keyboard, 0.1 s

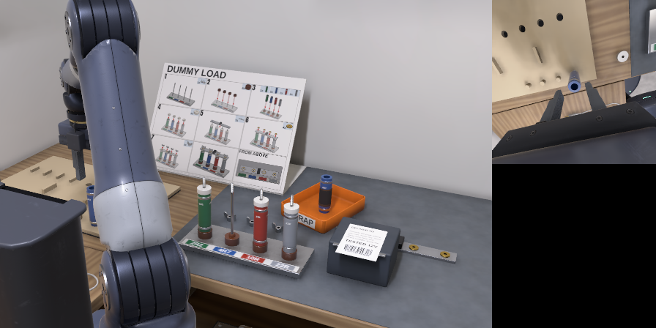R -329 524 1106, 0 100 0, 92 0 -40, 44. Camera 652, 0 41 91, 100 -1 0

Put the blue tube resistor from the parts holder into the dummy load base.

> f15
